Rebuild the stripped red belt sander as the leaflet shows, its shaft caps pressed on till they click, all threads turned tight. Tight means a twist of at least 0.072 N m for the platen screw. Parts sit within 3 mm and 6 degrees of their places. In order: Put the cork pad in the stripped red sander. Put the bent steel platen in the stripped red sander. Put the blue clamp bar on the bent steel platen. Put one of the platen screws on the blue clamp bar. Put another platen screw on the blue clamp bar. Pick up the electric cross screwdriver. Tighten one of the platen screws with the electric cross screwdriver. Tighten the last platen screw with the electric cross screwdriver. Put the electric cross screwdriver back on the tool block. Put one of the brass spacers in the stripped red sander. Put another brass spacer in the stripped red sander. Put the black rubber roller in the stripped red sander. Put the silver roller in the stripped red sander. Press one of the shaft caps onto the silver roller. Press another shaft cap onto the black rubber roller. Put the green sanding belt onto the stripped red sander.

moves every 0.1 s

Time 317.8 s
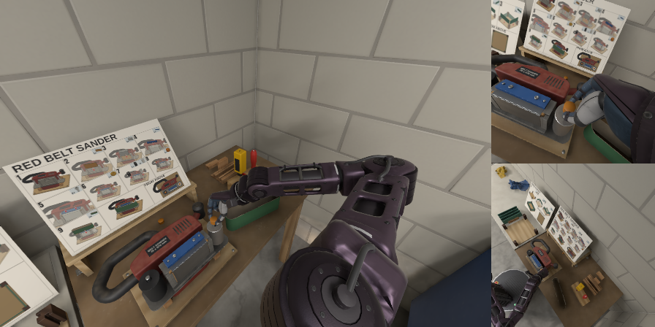C537 R478619336470590470428499570009t511524604i513553605m505538552r492536547l482535543e572566320 E442537

R498502500503500501500t503517495i503483494
R499504499502500501500e501505498
R499505499501500501500
R499505500501500501500t502516495i502484494
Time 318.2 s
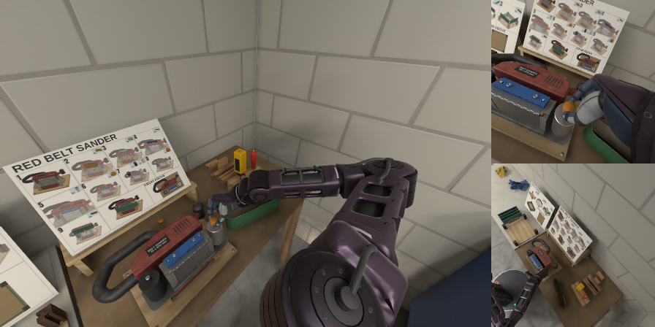C537 R477620337468591473428496569009t512524604i513553605m505538552r492536547l482535543e573567319 E442537

R499506500
hold
hold
R499500499
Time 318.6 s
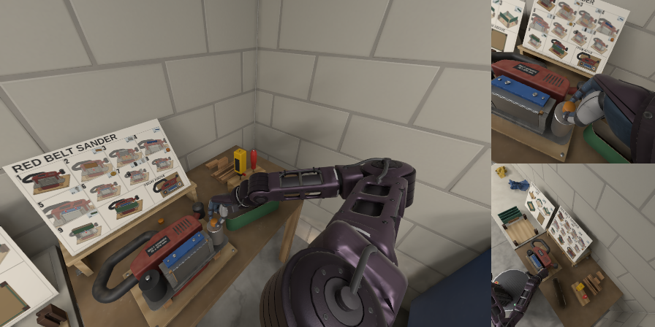C537 R477622337468591473428495569009t512524604i513553605m505538552r492536547l482535543e572568319 E442537

hold
Rt504521493i504480492
R499501499t505532485i506470484m500500501r500500501
Rt506538480i506464478
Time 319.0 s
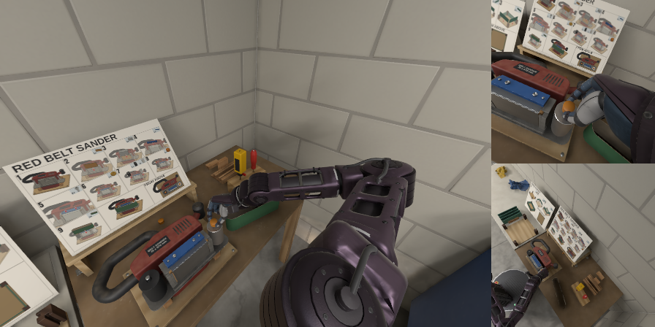C537 R477622337468591473428495569008t511525604i517552605m505538553r492536547l482535543e572568319 E442537

R499501499i504464477
Rt509537480r500501499
R499502500m500500499
R499504500
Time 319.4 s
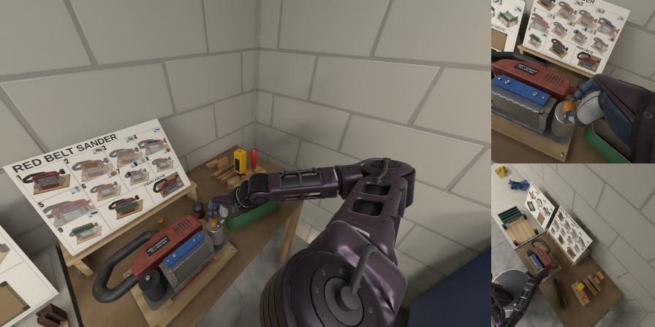C537 R477622337468591473428495569007t511525604i513552605m505538553r492536547l482535543e572568320 E442537

R499505499
R499505499
R499506499
R499507499
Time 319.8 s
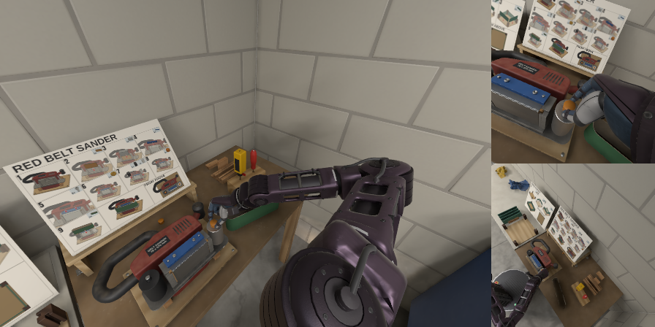C537 R477624337467591473428495569007t514526604i513552605m505538552r492536547l482535543e572568320 E442537

hold
hold
hold
R498503500
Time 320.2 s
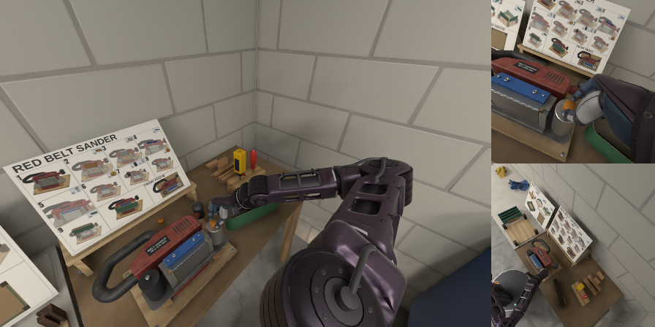C537 R477624337467591473428494569007t515526604i513553605m505538552r492536547l482535543e571568320 E442537

R498501500
R498499499
R498497499
hold
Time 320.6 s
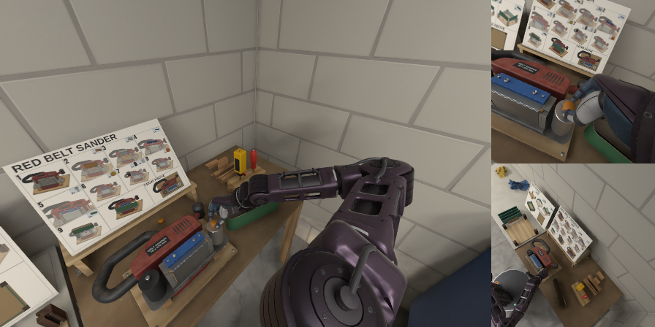C537 R477623337468591473428495569007t514526604i513552605m505538552r492536547l482535543e572567320 E442537

hold
R499499499
R498500499
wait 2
Rt503529487i506470485
Rt501511497i502489497
R499500500t500499500i500501500
Rt501497500i500503500
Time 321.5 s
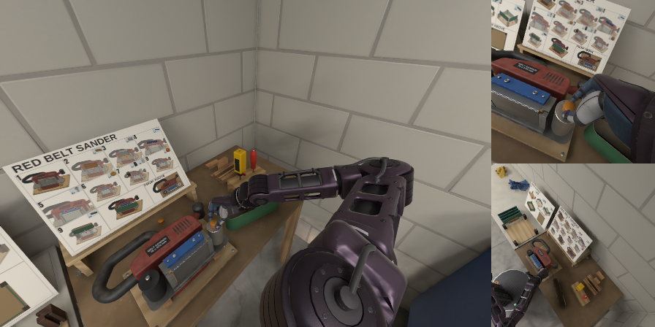C537 R477623337468591473428495569009t513524604i513553606m505538552r492536547l482535543e572567320 E442537

Rt501496500i500505500
Rt500493500i500508500m500499504r500498502l500499501
Rt499494500i500505500m500500505r500499502l500498505
Rt499497500m500500505r500498505
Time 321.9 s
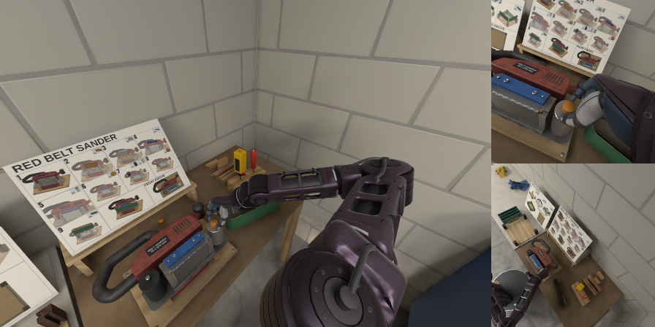C537 R477623337468591473428495569017t514519604i513560606m505537554r492535548l482534544e572567320 E442537

R499498499t499500500m500500505l500499503
R498487498m500500505l501500501
R497476498501499499500i500501500r500500502l501500501
R492476496502494498500
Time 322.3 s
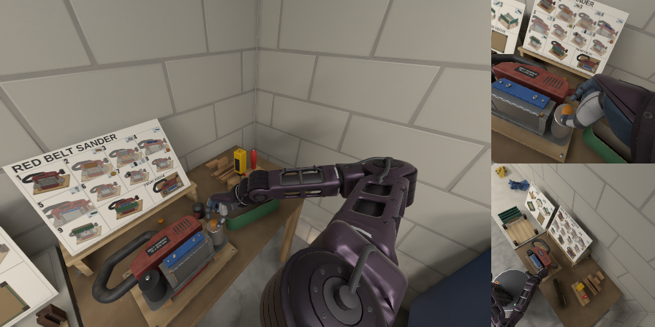C537 R477618337468591473428495569019t513517604i513561605m505537561r492534552l482533548e572567319 E442537

R485484494503489497500m500500501r500500502l500500502
R478491492504486496500
R475495491505484495500r500500502
R474496490506482495500
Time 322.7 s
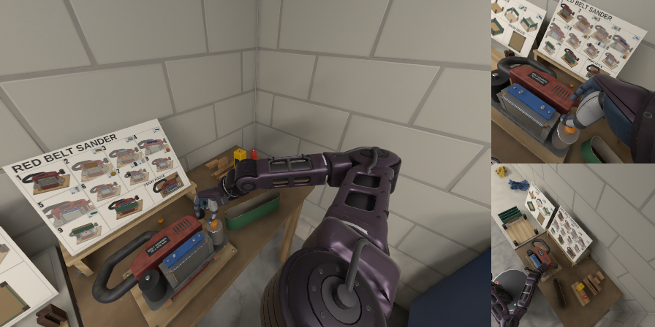C537 R470614334478594474416496554020t513517604i513562605m505537562r492534555l482533550e565564326 E442537

R475496489506482495500
R475495489507482496500
R476496489507482496500
R476496489507482497500
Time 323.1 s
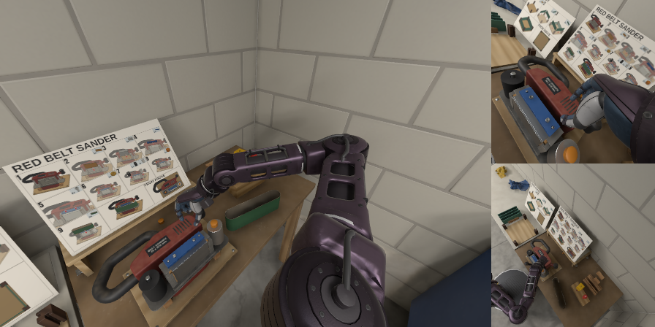C537 R460612330491597479405498530020t513517604i513562605m505537562r492534555l482533550e553560334 E442537

R476496489507482498500
R476496489508482498500
R476496489508482498500
R475496489508482499500
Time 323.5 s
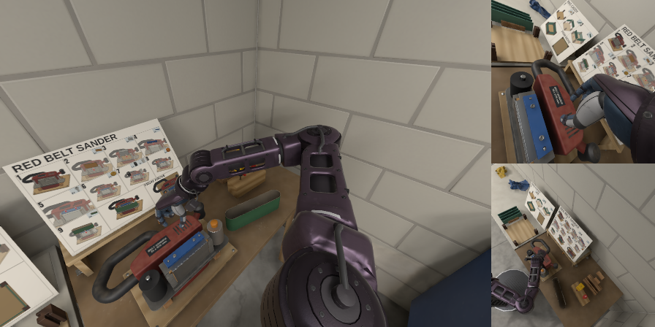C537 R451611326499599488400499504020t513517604i513562605m505537562r492534555l482533550e540558339 E442537

R475497489509482500500e470491507
R474498489510483500500e469490506
R474499489510484501500e469491504
R472500489511485502500
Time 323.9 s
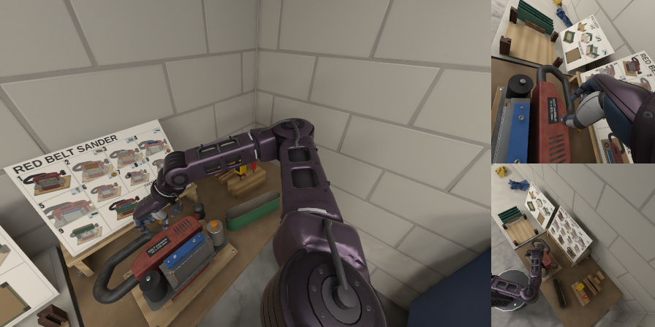C537 R440611323500600501402501479020t513517604i513562605m505537562r492534555l482533550e526555342 E442537

R471501490513485503500
R470502490514486503500
R470503490514487504500
R470504491514488505500
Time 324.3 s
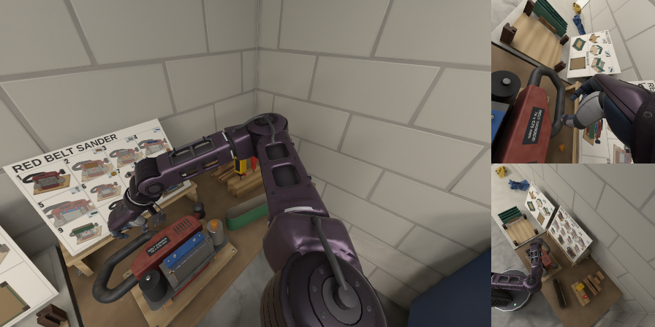C537 R428611319494598520409503460020t513517604i513562605m505537562r492534555l482533550e512552342 E442537

R470506491515489507500
R469507492515489508500
R469507492515489508500
R470507492515490508500
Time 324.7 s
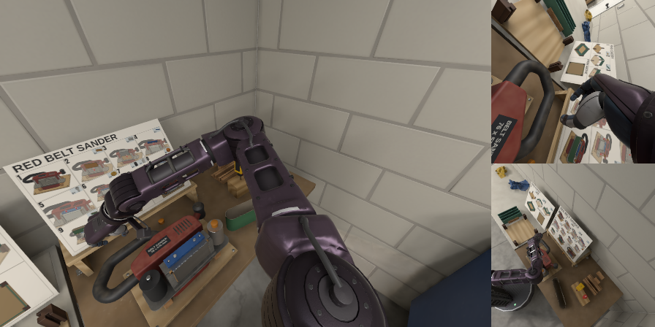C537 R414614317480590538416504446020t513517604i513562605m505537562r492534555l482533550e500554340 E442537

R470507492514490509500
R475506494512491508500
R480505496510493507500
R489502497
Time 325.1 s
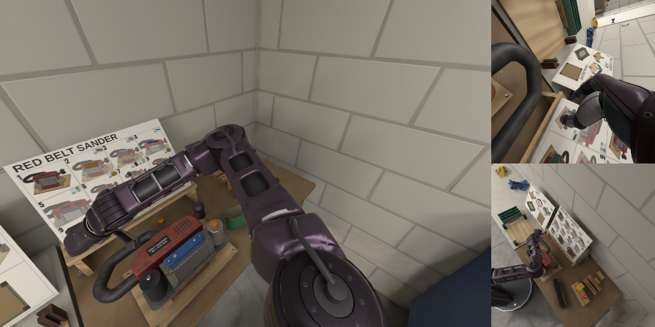C537 R403616316466580549423506437020t513517604i513562605m505537562r492534555l482533550e492558337 E442537

R497500497502499502500
hold
hold
hold
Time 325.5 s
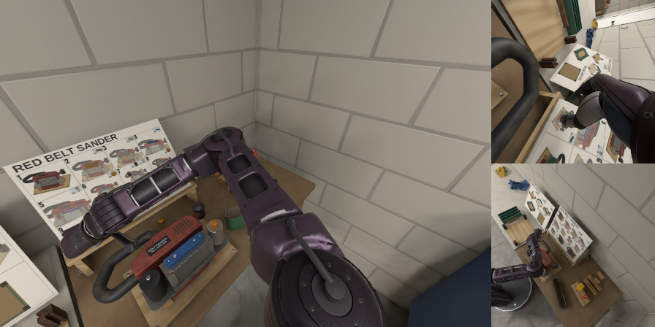C537 R402616315464578550423506436020t513517604i513562605m505537562r492534555l482533550e491559337 E442537

R500500499
B500498501
B499493503
B497485507
B495476511
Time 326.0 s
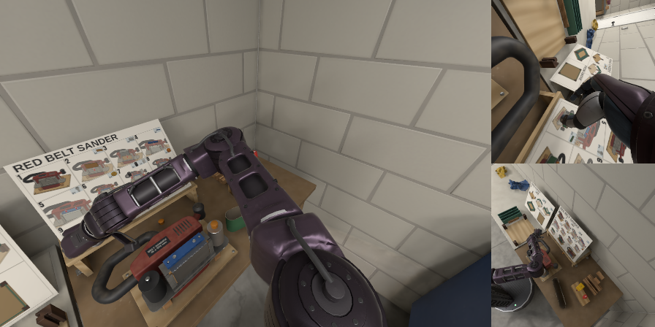C537 R403616316464578551423506436020t513517604i513562605m505537562r492534555l482533550e492559338 E442537

B494468515
B493461519
B493455522
B492450524
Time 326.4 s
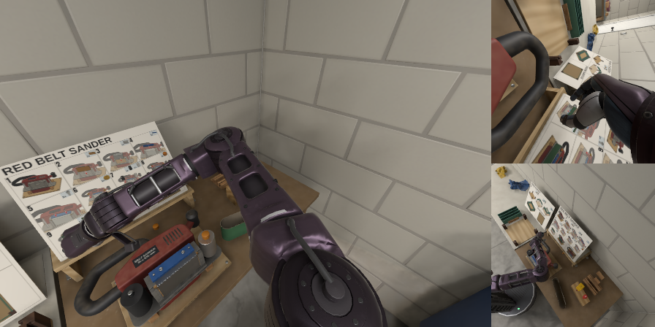C537 R402616316464578551423506436020t513517604i513562605m505537562r492534555l482533550e492559338 E442537

B491445526
B490440528
B490437530
B490435531
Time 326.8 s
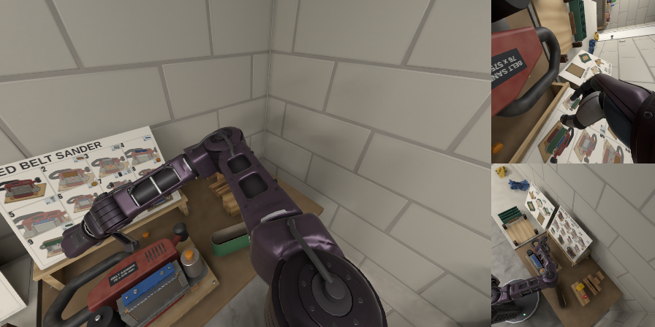C537 R402616316464578551423506436020t513517604i513562605m505537562r492534555l482533550e492559338 E442537

B490435531
B490436531
B490438530
B490439529
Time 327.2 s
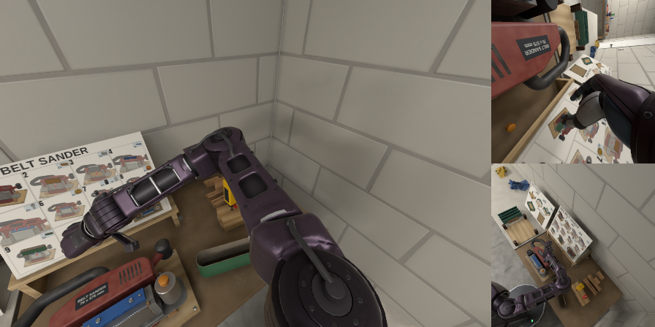C537 R402616315464578550423506436020t513517604i513562605m505537562r492534555l482533550e491559337 E442537

B490443527
B491448525
B492453522
B493460519
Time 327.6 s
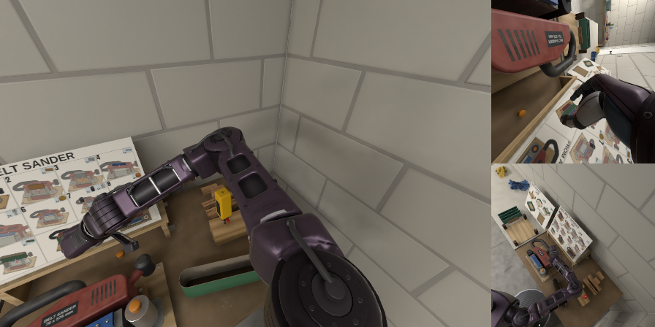C537 R402616315464578550423506436020t513517604i513562605m505537562r492534555l482533550e491559337 E442537

B494467516
B496475513
B497482509
B498490505
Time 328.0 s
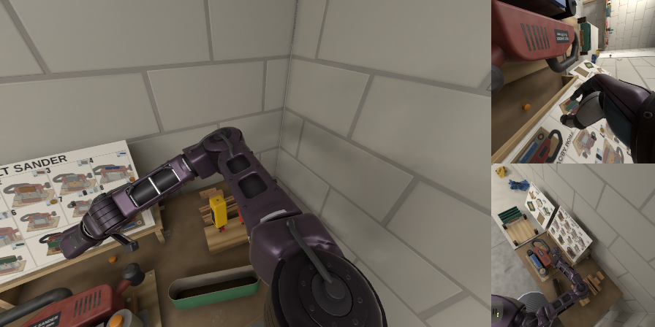C537 R402616315464578550423506436020t513517604i513562605m505537562r492534555l482533550e491559337 E442537

hold
hold
hold
hold
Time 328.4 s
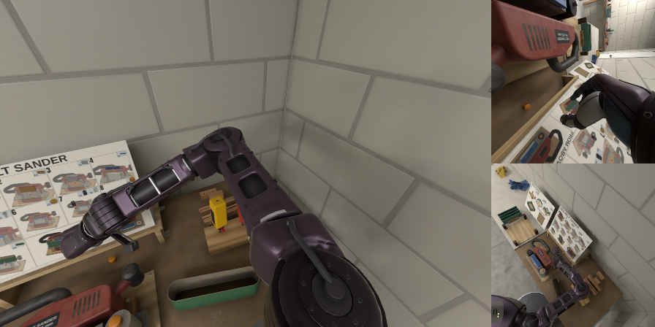C537 R402616315464578551423506436020t513517604i513562605m505537562r492534555l482533550e491559337 E442537

hold
hold
hold
hold
E508502
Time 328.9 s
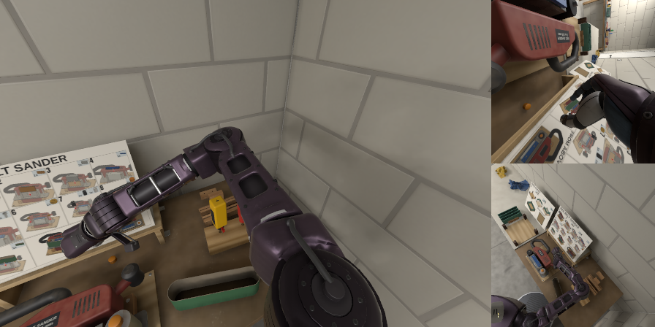C537 R402616315464578550423506436020t513517604i513562605m505537562r492534555l482533550e492559337 E442537

E529509
E561519
E595530
E624539
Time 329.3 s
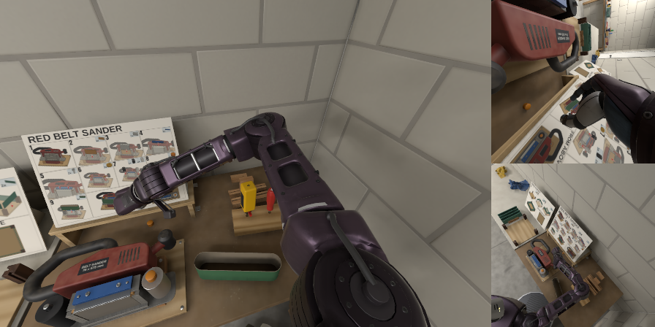C542 R428614339478578558409506458020t513517604i513562605m505537562r492534555l482533550e520557337 E457541

E640544
E644545
E634542
E610535
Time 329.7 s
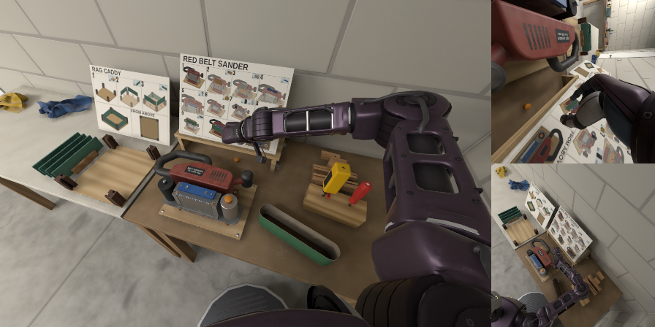C552 R502611363514578560401506516020t513517604i513562605m505537562r492534555l482533550e577553310 E491552

E575524
hold
hold
hold
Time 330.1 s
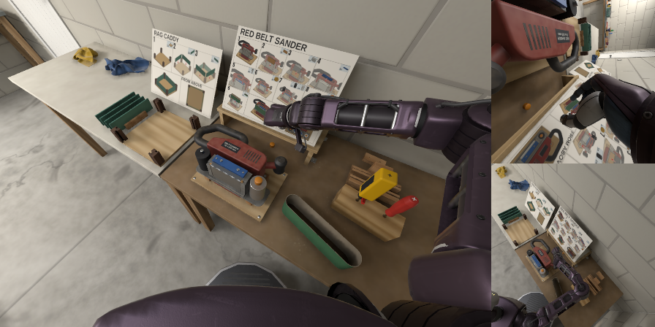C556 R527610361526578557406506535020t513517604i513562605m505537562r492534555l482533550e591552294 E502556

hold
hold
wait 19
R499514501499496500500
R499530504498491501500
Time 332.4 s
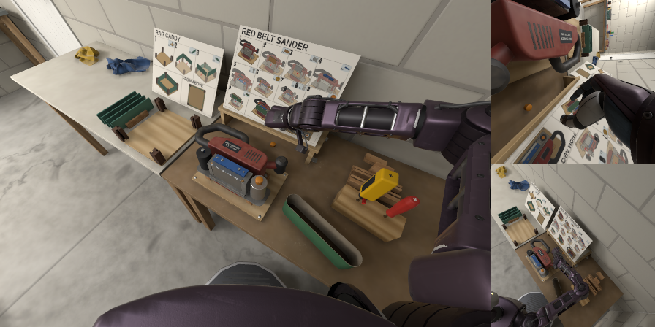C556 R527613361523579557405506531020t513517604i513562605m505537562r492534555l482533550e591553295 E502556

R499540506497488501500
R498542506497487501500
R498543505497487501500
R499541505499489501500
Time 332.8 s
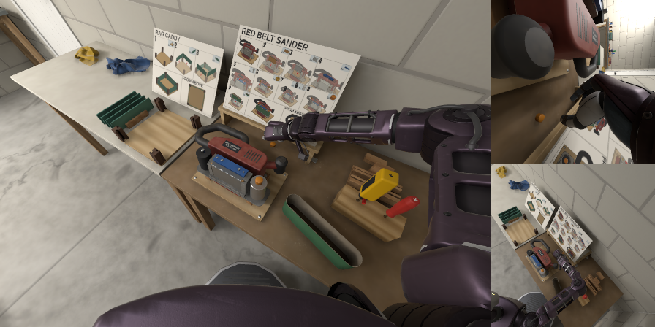C556 R527631364512582556401505513020t513517604i513562605m505537562r492534555l482533550e585557298 E502556

R502537505501491500500
R504535504503493499500
R506529504505497499500
R507525503506500500500
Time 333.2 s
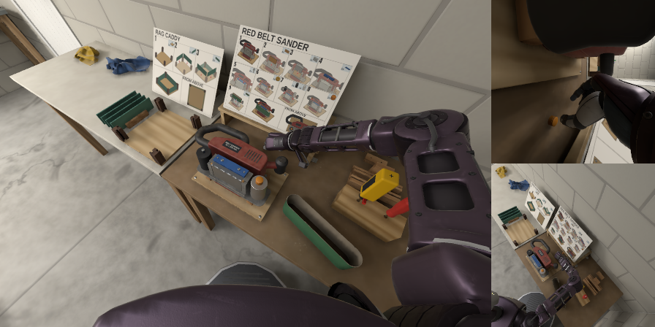C556 R529645366508579561400505506020t513517604i513562605m505537562r492534555l482533550e580562301 E502556

R509519502507501500500
R508515502507501499500
R506511501505501499500
R503506501503501500500
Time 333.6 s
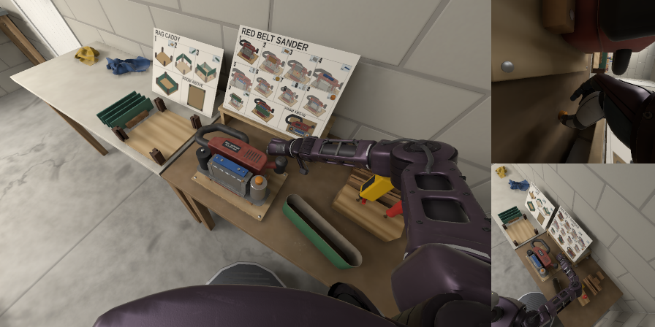C556 R532651367509574567400505508020t513517604i513562605m505537562r492534555l482533550e582575296 E502556

R501502500502500500500
R500501500
hold
hold
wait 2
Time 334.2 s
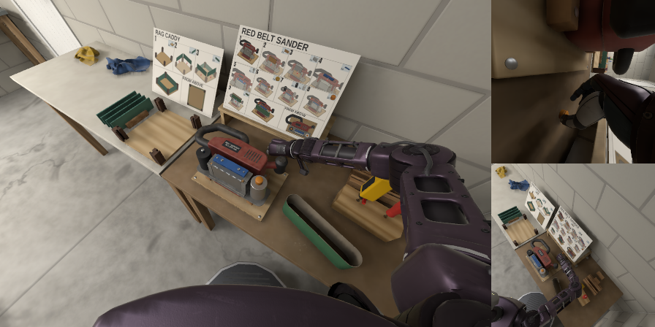C556 R532651368509573568400505507020t513517604i513562605m505537562r492534555l482533550e583577296 E502556

hold
R500499498
R500499497
R499499498
hold
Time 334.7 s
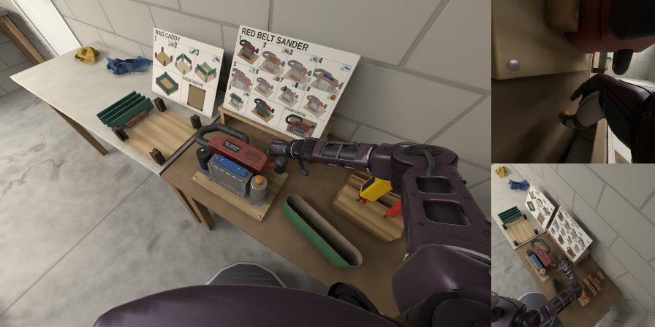C556 R532651367509573568400505508020t513517604i513562605m505537562r492534555l482533550e583577295 E502556

hold
R497502504503501499500
R496506508505501499500
R495508509506502499500
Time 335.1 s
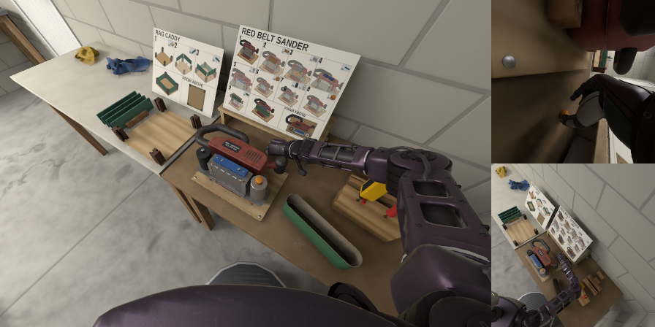C556 R532653369510571570401506509020t513517604i513562605m505537562r492534555l482533550e582580294 E502556

R495507510507502498500
R497507510506502498500
R498507512506501498500
R499505512505501499500
